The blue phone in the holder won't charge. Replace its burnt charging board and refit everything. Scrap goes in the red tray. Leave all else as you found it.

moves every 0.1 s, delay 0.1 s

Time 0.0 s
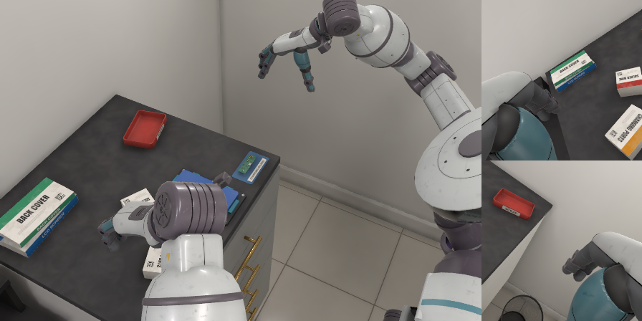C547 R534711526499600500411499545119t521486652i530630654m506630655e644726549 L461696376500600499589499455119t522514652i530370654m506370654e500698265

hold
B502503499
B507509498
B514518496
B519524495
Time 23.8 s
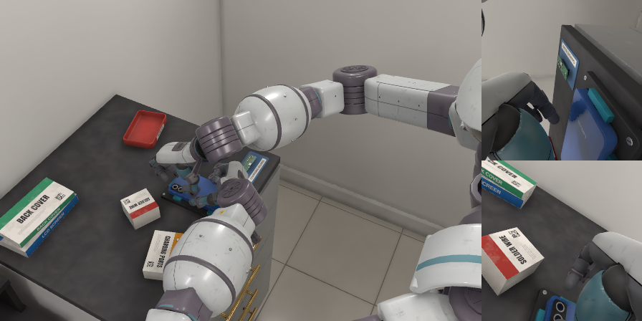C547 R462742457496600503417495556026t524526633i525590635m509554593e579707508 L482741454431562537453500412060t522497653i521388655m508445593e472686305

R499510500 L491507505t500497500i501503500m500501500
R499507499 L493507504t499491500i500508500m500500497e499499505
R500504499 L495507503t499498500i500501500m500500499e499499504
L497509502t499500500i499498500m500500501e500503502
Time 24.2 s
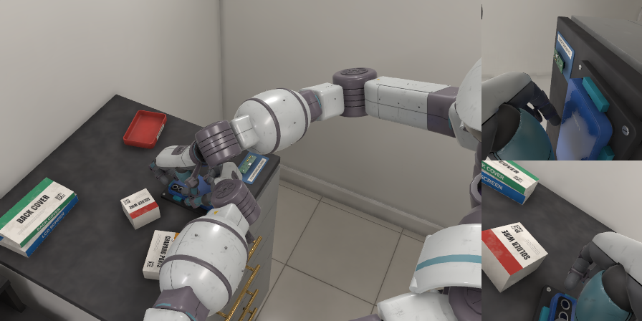C547 R462745457496600503417495556026t523526633i525591635m509554593e579708508 L479744455431562537453500412055t522494653i522392655m508446592e471686306

Rt502499501 L498510503e501505502
Rt502498501 L498508502i500498500e501504502
L499503501t501498500e501502501
Lt502497500e501502500
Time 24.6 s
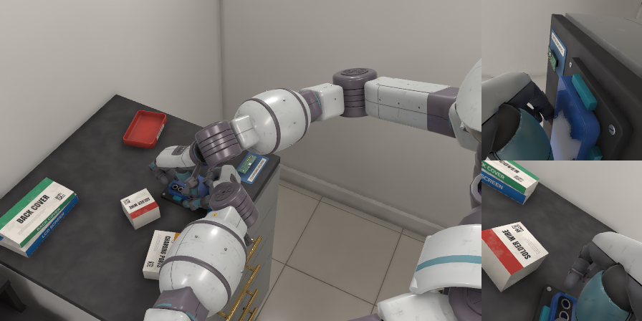C547 R462745457497600503417496556025t523527632i525591635m509554593e579708508 L478747456431562537453500412057t520496653i521391655m508446593e472688306

Rt502498502 Li501498499
Li501498500
Rt501502501i500497500 L499501501t503499501i501496500
R500503500t501504501i501495500 L499498501i501496500
L499497501t503499501
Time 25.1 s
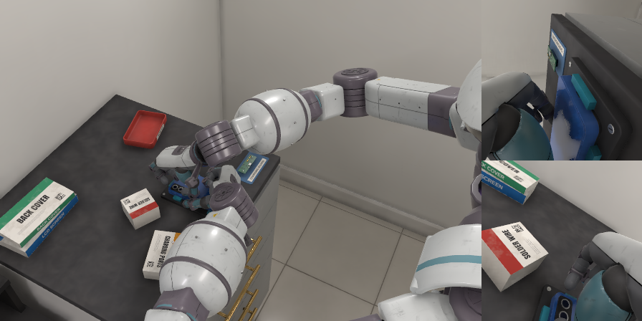C547 R462745457497600503417496556024t523527632i525589635m509554593e579708508 L478747456431562537453500412059t521496653i521388655m508446593e472687306

R500503500t501504501i501495500 L499498501
Ri500495500 Li499501500
Ri500495500
R499504501t500498500i500495500
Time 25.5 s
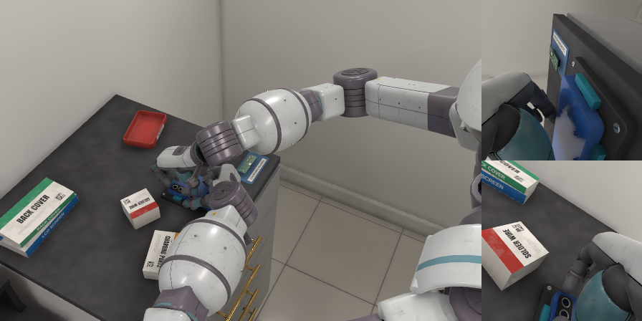C547 R462745457497600503417496556018t524530633i526582635m509554593e579708508 L478746456431562537453500412060t523497654i521387654m508446593e471687306

Rt501498500i501495500 Lt500498500
Rt501500500i500499500 Lt499498500
Rt501510498i501492496m500500498
Rt502520495i503484492m500499496
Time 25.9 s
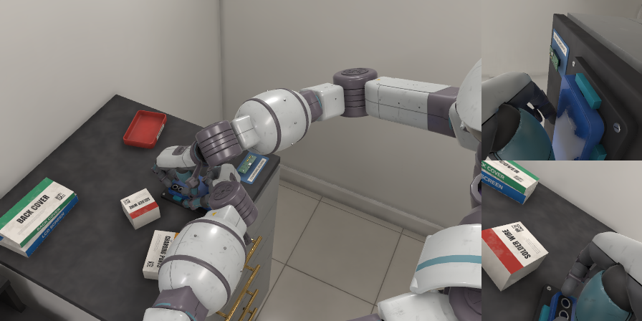C547 R462745457496600503417496556018t524528633i526580635m509554593e579708508 L478746456431562537453500412059t523496654i521387654m508446593e471687306

Rt503526491i505477487 L498501501
Rm500500496 L498502502t498498499
Rt503526489i505474485m500500496 L499502502499500500500
Rm500500496 L499501501
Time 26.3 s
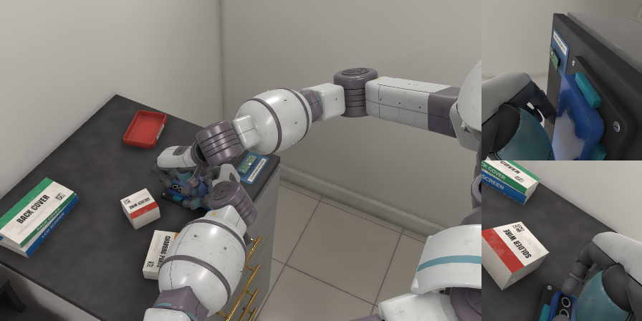C547 R462745456497600503417496556016t523531634i526581636m509554588e579708508 L478746456431562537453500412059t522497653i521387654m508446593e471687307

Ri505474485m500500496 Lt499498500
Lt499496500i500502500
Rm500500496 Lt500497500i501505500
Li500506500
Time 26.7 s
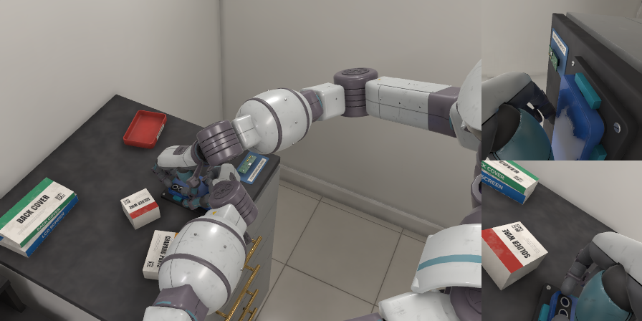C547 R462745456497600503417496556016t523531634i526581637m509554583e579708508 L477746456431562537453500412059t522496653i521388654m508446593e471687307

Rm500501497 Lt500498501i500506500
Li500506500
Li500506500
Rm500501499 Lt500499500i500506500
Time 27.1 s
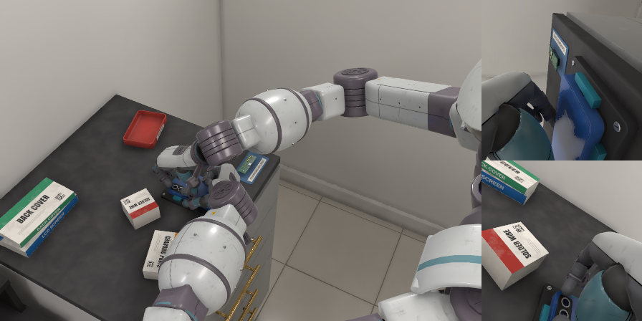C547 R462745456497600502417496556016t523531634i526581637m509555580e579708508 L478746456431562537453500412055t522496653i521396654m508446593e471687307

Li500506500
Lt500487500i501511499m500500499
Lt501469498i503526496m500500496
Lt502453494i506540491
Lt502453493i506541490m500500496
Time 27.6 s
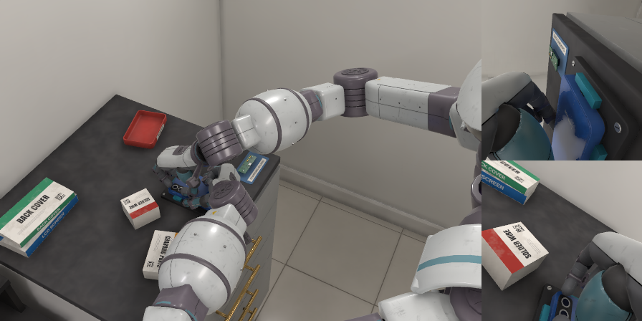C547 R462745456497600502417496556017t523531634i526581637m509556579e579708508 L478746456431562537453500412051t522495653i521401654m508446591e471687307

Lt503452492i507544489m500500496
Lm500500496
Lm500500496
Li504544488m500500496
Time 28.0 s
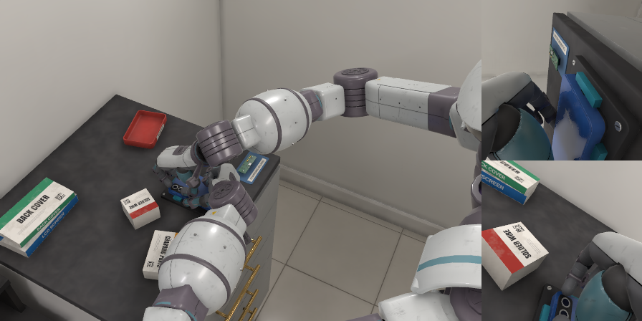C547 R462745456497600503417496556017t523531634i526581637m509556579e579708508 L477746456430562537453500412050t523494653i524401655m508446586e471687307

R498503502 L500506501
R498501502 L500509501m500500496
R498498501 L499512501
R498495501e498495502 L498515501
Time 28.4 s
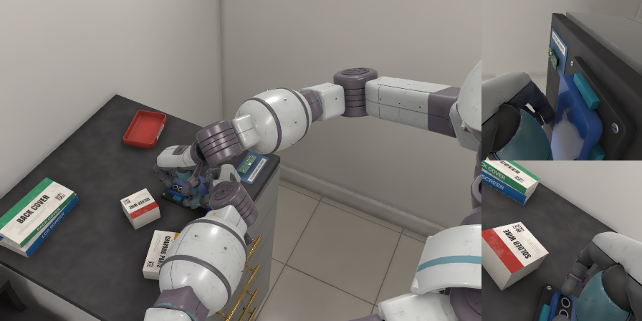C547 R462745456497600503417496556017t523531634i526581637m509556579e579708508 L478747456430561537453500412050t520494653i521401654m508446581e472688307

R498491501 L498516501m500498498
R499492502
R498496502
hold
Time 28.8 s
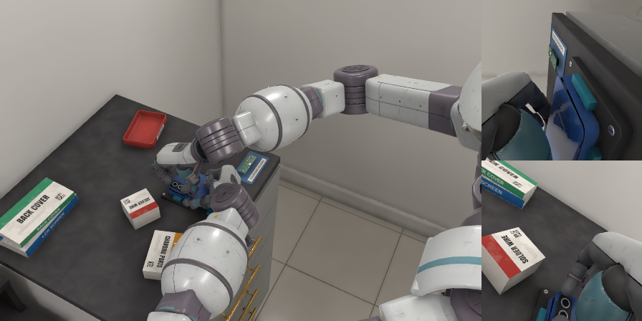C547 R462741456496600503417495556017t523531636i526580636m509556579e578706509 L478747456430561537454501411051t518494653i521401654m508444578e472689306

Rt503527486i505475486
hold
Lt505459495i506538492
L498508502t502483500i502516499
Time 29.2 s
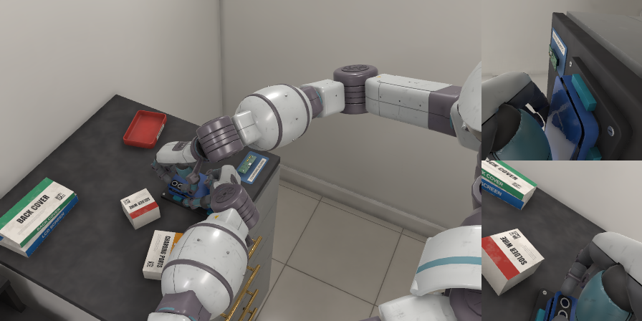C547 R462741457496600503417495556017t524531636i527580636m509556579e578706509 L478747456430561537454502411051t518494653i521401654m508444578e472690306

L498500502t500501500i500500501
L498497502i500499500
Lt499500500
Lt499499500
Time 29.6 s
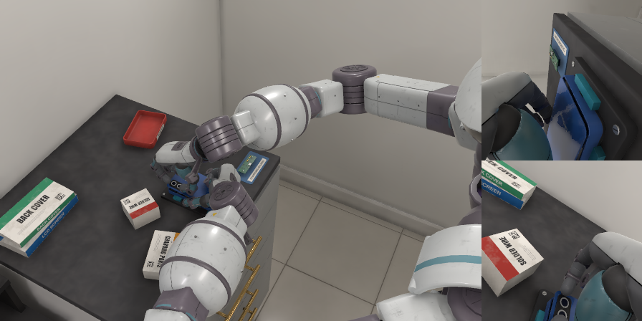C547 R462741457496600503417495556016t525531636i527580636m509556579e578706509 L477746456431562537453500412055t519497653i521399655m508444578e471687307

Lt499501500i500498500
Lt500504500i500493500m500501503
Lt501506500i500486500m500501507
Lt502507500i500487500m500500507
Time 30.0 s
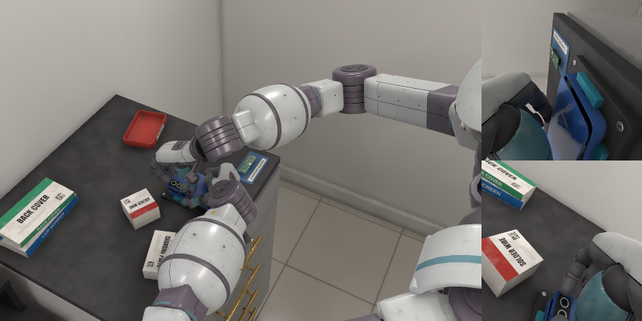C547 R462741457496600503417495556016t525531636i527580636m509556579e578706509 L477746456431562537453500412058t518499653i521396654m508444579e471687307

Lt502507500i501489500m500500507
Lt502507500i501491500m500500507
Lt501504500m500501506
Rt502526486i503477488 Lt500501500m500501504
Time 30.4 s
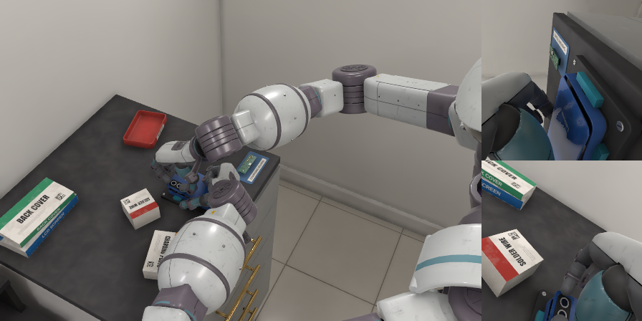C547 R462741457496600503417495556016t525531636i527580636m509556579e578706509 L477746456431562537453500412075t521508653i521379655m508445588e471687307

R498501501t501523488i502480490 Lt500498500
R495500503t501520489i501482491 L501500499m500500501
R494500503t501518490i502482491 L506494496
R494500503i503483491 L513486493
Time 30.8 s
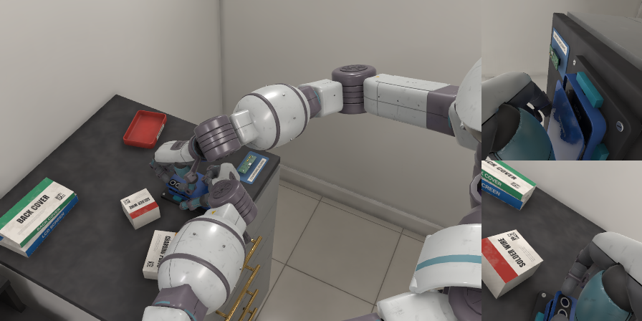C547 R460741458496600503417495556016t525532635i526581637m509556579e577706508 L478746456431562537453500412076t521508653i521377655m508446593e471686306

R494499503t500516492i503483492 L520479489
R495499503i503484492 L524476484500500499500e499487490
R495500504t500515492 L521475480499501493500
R495500505 L514476477497502487500
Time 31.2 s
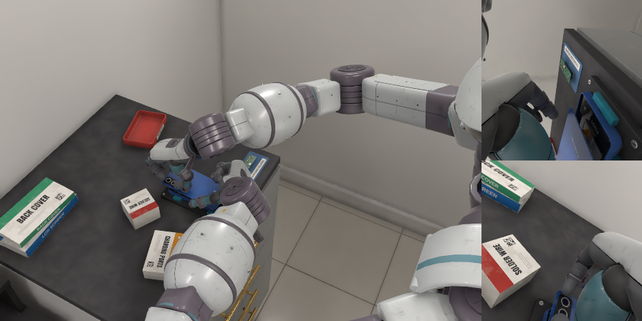C547 R458741459496600503417495556016t525532634i526581637m509556579e576705508 L487736450432563537453501412076t521507653i521377655m508446593e471680301

R497500508 L503484479495502481500
R499499512t500514493i502484492 L492492483494502478500
R500500515 L487494487494502477500
R501500518 L488495489495502480500e499457492
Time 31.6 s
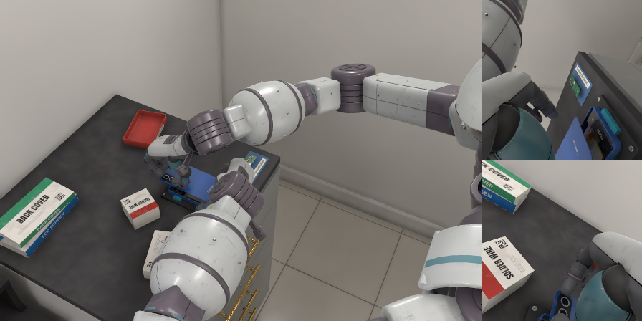C547 R457740463496600503417495556016t525532634i526581637m509556579e578705509 L488731441453581534451508413076t521507653i522377655m508446593e470664293

R503499520e510494510 L489496491496502482500e499457497
R504498521 L488497491496502483500e500468498
R504498521 L487497491496501483500e502494494
R507501523 L486498491496501482500e503520491
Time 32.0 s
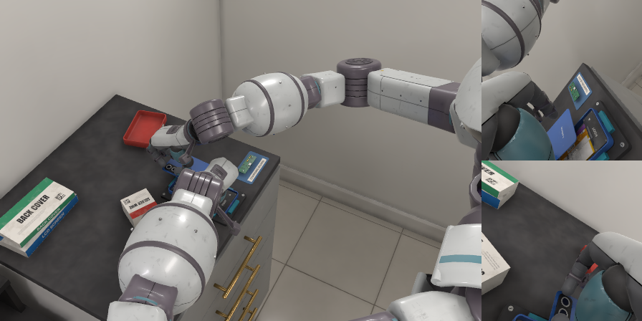C547 R458740471496600503417495556016t525532634i525581637m509556579e581703513 L485730438474592530451514414076t521507653i522377655m508446593e470652292

R508500526 L486498490496502481500e503532491
R510502528 L487499489495502480500e503534495
R514501535 L486499488495502478500e503532499
R517500541 L486498488495502478500
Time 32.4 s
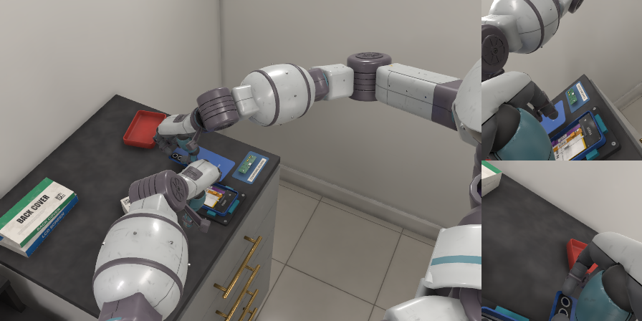C547 R462740484496600503417495556016t525532634i525581637m509556579e592700519 L480729432505597523455523414076t521507653i522377655m508446593e472666288

R518505541 L492501493497502486500
R515507536 L497500499
R510514522
R504519509
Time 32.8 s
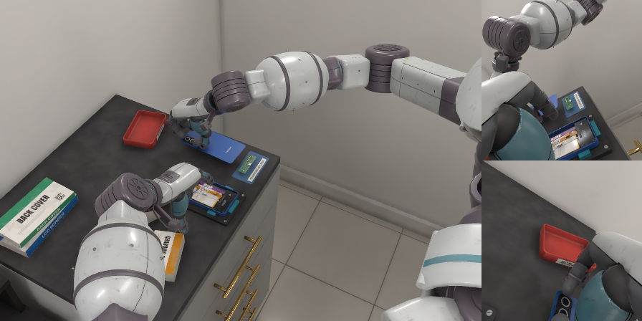C547 R469742499496600503417495556016t525532634i525581637m509556579e601699523 L478728429522596520457528414076t521507653i522377655m508446593e472670289

R500518502e502504500
R499513500
R500509500
R501507500
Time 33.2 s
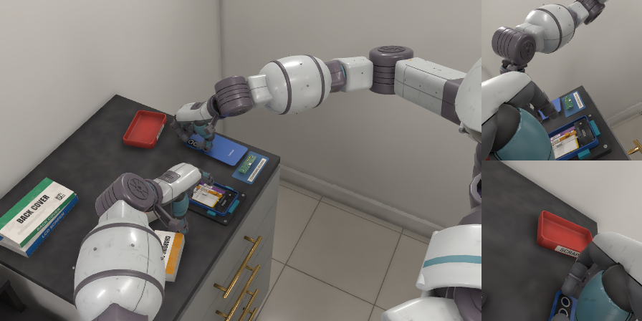C547 R469749501496600503417495556016t525532634i525581637m509556579e603702523 L477729429522596520457527414076t521507653i522377655m508446593e472670289

hold
hold
hold
hold
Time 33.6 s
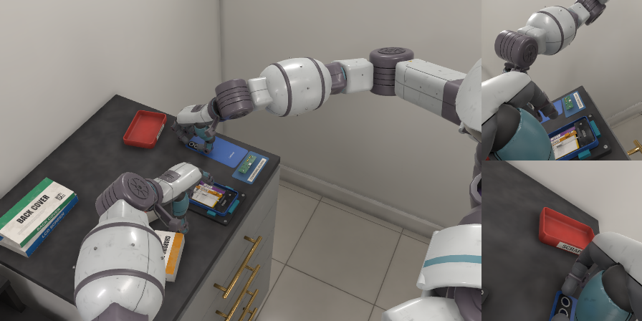C547 R470751501496600503417495556016t525532634i525581637m509556579e604702523 L478728429522596520457527414076t521507653i522377655m508446593e472670289

Rt499513493
Rt499510496i502489495
Rt500503499i501497499
Rt501500500i500501500
Rt501499500
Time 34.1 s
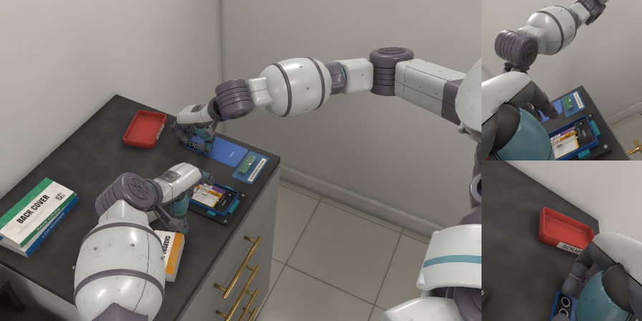C547 R470751501496600503417495556016t524532634i526582637m509556579e604702523 L478728429522596520457527414076t521507653i522377655m508446593e472670289

Rt500498500
Rt500498500i500502500
Rt500496500i499505500
Rt500494500i499510499m500499505
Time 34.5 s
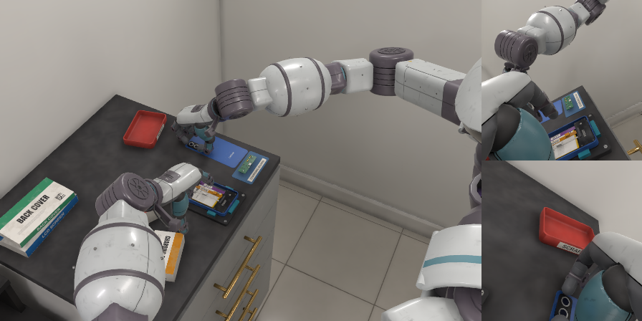C547 R470751501496600503417495556020t525529634i525584637m509556579e604702523 L478728429522596520457527414076t521507653i522377655m508446593e472670289

Rt499493500i498511498m500500507
Ri499506498m500500507
Rt499497500i500500499m500500507
Rm500499506
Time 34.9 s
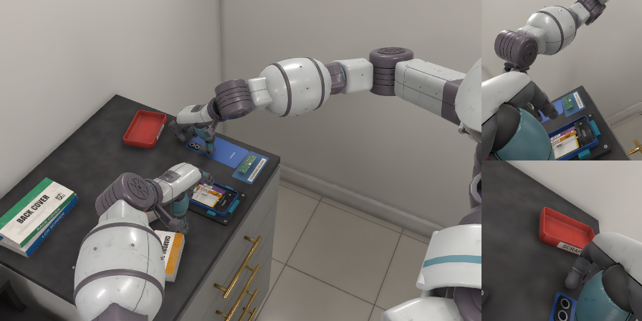C547 R470751501496600503417495556031t524523634i524593635m509555587e604702523 L478728429522596520457527414076t521507653i522377655m508446593e472670289

Ri500498500m500499505
Rm500500503
Ri500499500
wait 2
Rt500501500
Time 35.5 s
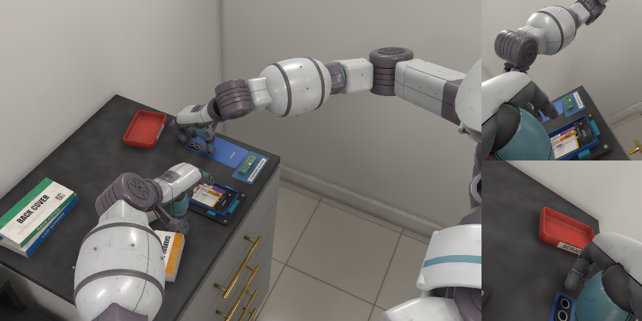C547 R470751501496600503417495556030t524522634i525591635m509554593e604702523 L478728429522596520457527414076t521507653i522377655m508446593e472670289

hold
R499501501
Rt501500500
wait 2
Lt501499501i500499500
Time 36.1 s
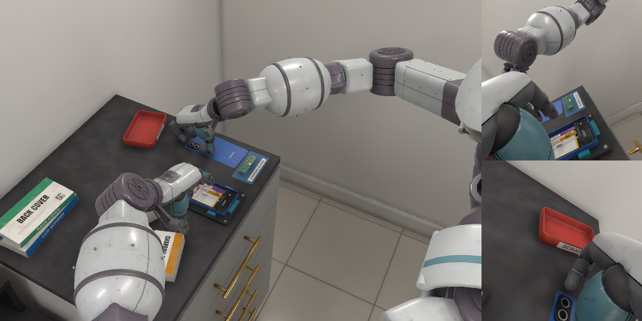C547 R469751501496600503417495556029t524523634i525591635m509554593e603702523 L478728429522596520457527414076t521507653i522377655m508446593e472670289

Lt523491502i502489497m500500510
Rt500500501 Lt559454494i506471487m498483543
Lt571420473i510454471m497427560
Lt544398450i511459470m498375526
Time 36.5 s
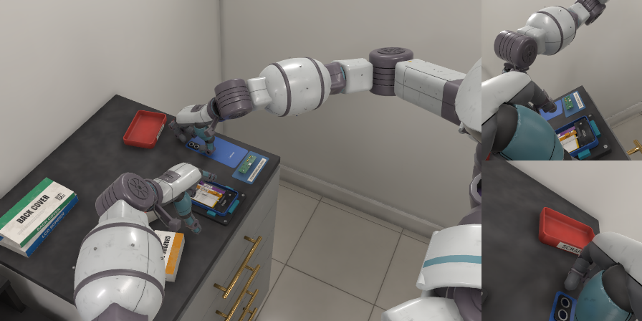C547 R469751501496600503417495556029t524523634i525591635m509554593e603702523 L478728429522596520457527414058t580467648i527350644m506426640e472670289

Lt496406444i510476480m500391492
Lt475441463i506490490
Lt478475486i503499498
Lt492499503i496512510m500509507
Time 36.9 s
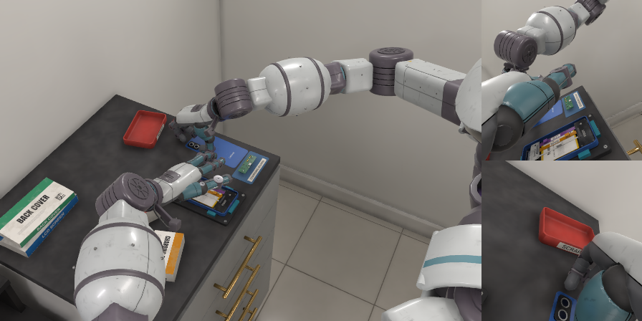C547 R469751501496600503417495556029t524524634i525591635m509554593e603702523 L478728429522596520457527414031t578375593i536329627m506317632e472670289

Lt495518513i489548528m499557523
Lt486535516i490585526m500610500
Lt472549509i494583513m502606458
Lt462551494i500561499m504565440
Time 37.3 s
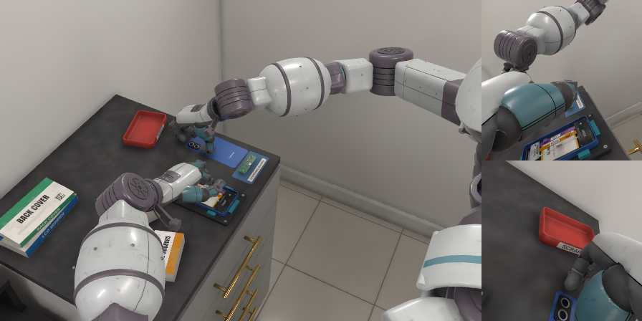C547 R469751501496600503417495556029t524524634i525591635m509554593e603702523 L478728429522596520457527414000t560407609i525410659m506426634e472670289

Rt500499500 Lt472534493i501529495
Lt485519494
L500500500i501506498m500501495
R500500500t500502499i500498500 L499501502500500499500t498502498m500500498
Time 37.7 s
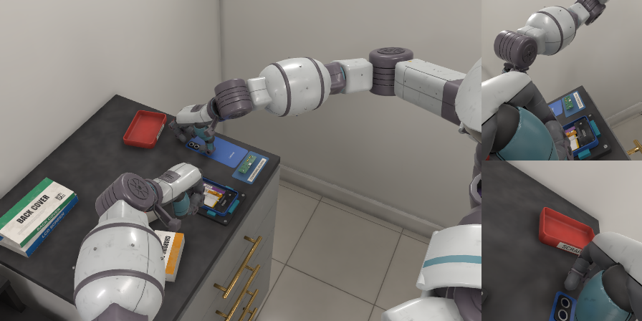C547 R469751501496600503417495556029t524523634i525591635m509554593e603702523 L478728429522596520457527414000t533444603i525436655m509446594e472670289

R500494500t500506499i501495500 L495504511501499496500t498502498i500502499
R500487499t500509499i501492500 L491509522502499493500i500501500
R500481498t500511500i501490500 L486513533504499491500t497500497i500502500e496521532
R503480492t500509500i501489500 L483517540505498489500i500502500e497527539
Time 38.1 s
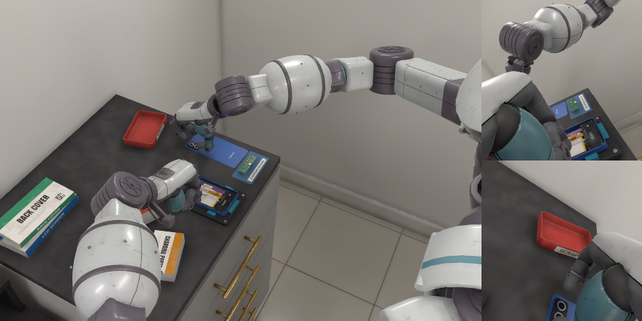C547 R470747501496600503417495556019t524530633i526584635m509554593e603701523 L475731436529593522460532414000t531446602i526439654m509446593e471674294

R509485477499501499500t500507500i500495500 L482519541505497488500e499532542
R516493461499501498500t500505500i500495500 L485522536504498489500e502532539
R518496453499501497500t500505500i500497500 L491522522503498494500e503524526
R519498450498501497500t500495500 L497524509502499498500e504517511
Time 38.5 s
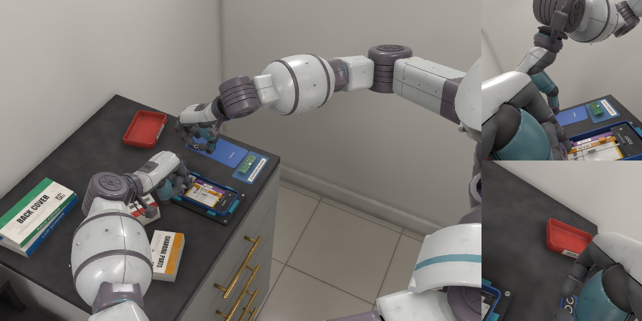C547 R475741487498600502418497557004t524540633i527575635m509554593e601701522 L469740453544585529469544416000t529446600i526440654m509446593e471689314

R521500449498500497500t500499498i501494498m500500497 L500522501
R521500449498500497500t500501500i500499500m500500501e488508492 L502518500
R519500451498501497500m500500501e485507490 L502517500
R518501453498501497500t500504501e483510488 L503522501
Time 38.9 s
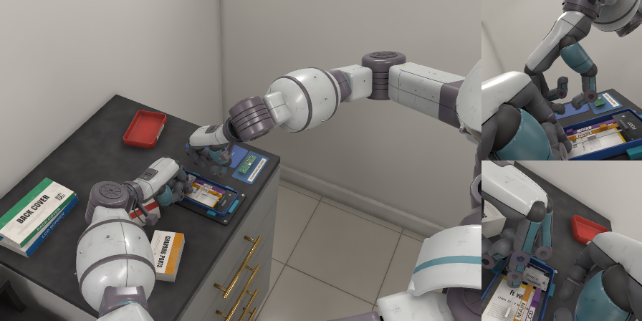C547 R484740464501600499419501558003t524540633i527573635m509554593e597704519 L469745453544585531470546417000t529446600i526440654m509446593e472693315

R516504456499501497500t500503499i500498499m500500499e483511488 L503523501
R513505464499501497500t500501500i500501500m499500500 Li500501500
R506506481t500501500m500500501 Li500501500
R500508495m500500501
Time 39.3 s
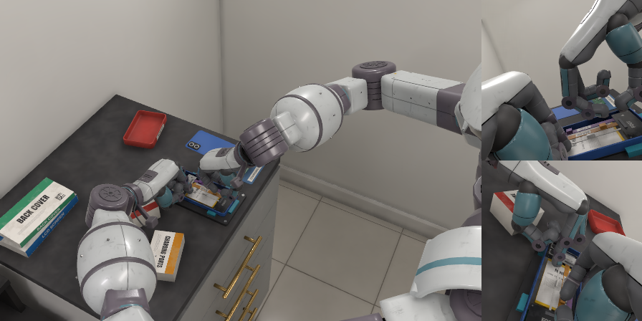C547 R491742448504600498419504559001t524542633i527573635m508554593e591709514 L469746453544584532470547417000t529445600i526438654m509446593e473694315

R498506502 Li500503499
hold
hold
R497500502
hold
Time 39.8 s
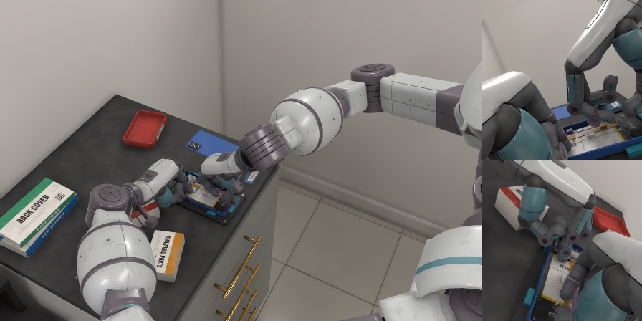C547 R491743448504600498419504559001t524543633i527574635m508554593e591709514 L469746453544584532470547417000t529446600i526439654m509446593e473694315

hold
R497501503 Li500503499
R495502504
hold
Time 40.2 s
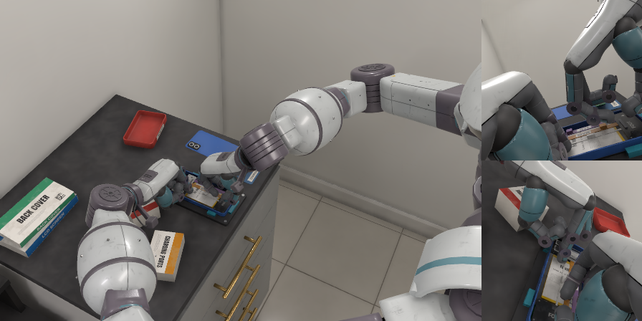C547 R491743448504600498419504559001t524543633i527574635m508554593e591709514 L469746453544584532470547417000t529446600i526439654m509446593e473694315

hold
R498501503
hold
hold
R497505503
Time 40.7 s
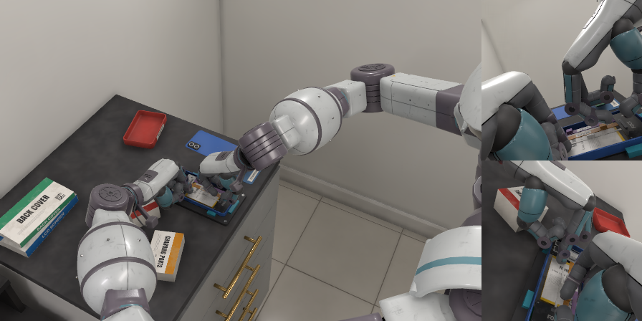C547 R490743449504600498419504559001t524543633i527574635m508554593e591709514 L469746453544584532470547417000t529446600i526439654m509446593e473694315

R498509503
R498510503
R498508503 Li501503499
hold
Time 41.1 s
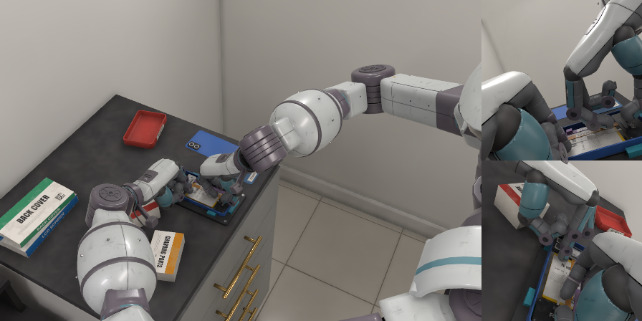C547 R490746449504600498419504559001t524543633i527574635m508554593e592710514 L469746453544584532470547417000t529446600i526439654m509446593e473694315

R498503502
Li500502499
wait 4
R498503502 Li499501499
hold
L503522502i499500500
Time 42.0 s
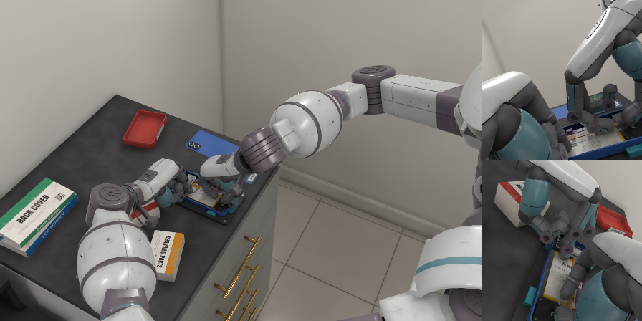C547 R490746449504600498419504559001t524543633i527574635m508554593e592711514 L469746453544584532470547417000t529446600i526440654m509446593e473694315

hold
Ri500500501 Li499499500
Rt500503500i500498500
Rt500505500i500495500 Li499499500
Rt499500500 Li499498500
Rt500499500i501495500
Ri501495500 Li499497500
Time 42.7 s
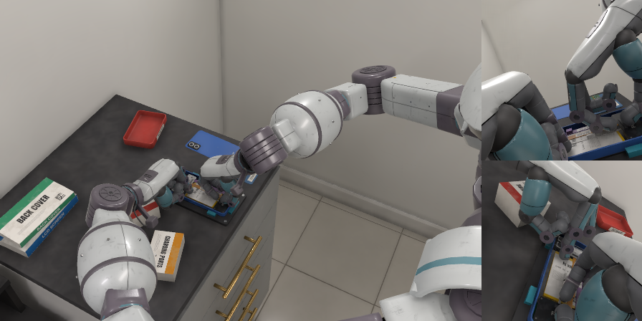C547 R491746449504600498419504559000t524544633i527570635m508554593e592711514 L469746453544584531470547417000t529446600i526440654m509446593e473694315

Rt500502499i500499499m500500499
Rt501508497i501496497m500500497 Li499496501
Rt502515493i502491493m500499496
Rt503519490i503486491m500500496
